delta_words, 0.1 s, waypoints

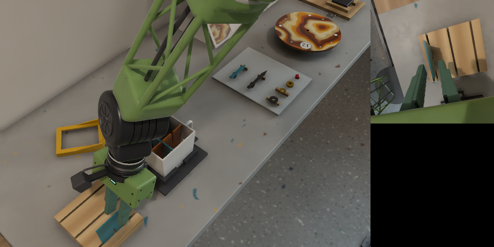R -132 673 336, -21 95 -24, -75 0 66, 24. Camera 743, 0 76 65, 100 0 0

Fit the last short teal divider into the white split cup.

R up 1 close 24
